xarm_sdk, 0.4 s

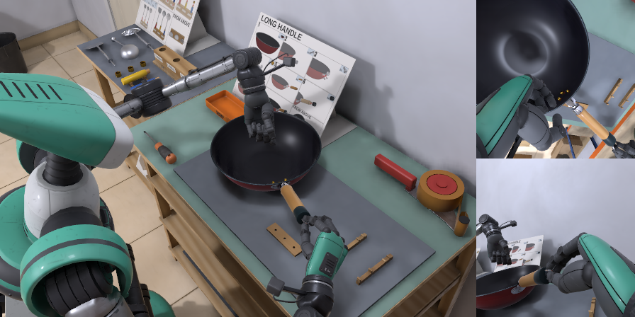R 566 -218 167, 12 94 -32, 76 12 64, 0, tips 15 39 124, 24 53 126, 7 53 125, -10 41 58, -21 40 52. L 599 39 186, -18 -91 -37, -19 -34 92, 5, tips 18 -32 107, 18 -62 108, 6 -44 74, -10 -41 66, -21 -39 60. Base. Camera 262 -768 952, 21 70 -68, 93 -36 -8
right.set_servo_cartesian([566.4, -218.4, 167.2, 116.5, -44.2, 153.5])
right.set_gripper_position(0)
right.move_thumb(15.0, 39.3, 124.0)
right.move_index(23.7, 52.8, 125.5)
right.move_middle(6.7, 53.1, 124.7)
right.move_ring(-9.6, 41.1, 57.6)
right.move_little(-21.2, 40.0, 52.2)
left.set_servo_cartesian([599.0, 38.6, 185.8, 112.0, -6.2, -13.7])
left.set_gripper_position(47)
left.move_thumb(17.7, -32.5, 106.8)
left.move_index(17.8, -61.6, 108.1)
left.move_middle(6.4, -43.9, 73.9)
left.move_ring(-9.6, -40.6, 66.5)
left.move_little(-21.2, -39.4, 59.6)
base.move(0.0, 0.0, 0.0)

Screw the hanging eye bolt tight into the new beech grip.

right.set_servo_cartesian([566.8, -218.5, 166.8, 187.9, -71.3, 74.0])
right.move_thumb(17.3, 54.0, 118.7)
right.move_index(22.2, 44.1, 121.7)
right.move_middle(6.1, 48.4, 122.1)
right.move_ring(-10.6, 42.8, 55.4)
right.move_little(-21.5, 41.8, 50.5)
left.set_servo_cartesian([598.5, 38.4, 186.1, 112.1, -6.2, -13.7])
left.set_gripper_position(43)
left.move_thumb(17.8, -32.4, 106.8)
left.move_index(17.8, -61.3, 108.0)
left.move_middle(6.4, -43.5, 73.7)
left.move_ring(-9.6, -40.1, 66.2)
left.move_little(-21.0, -39.5, 59.6)
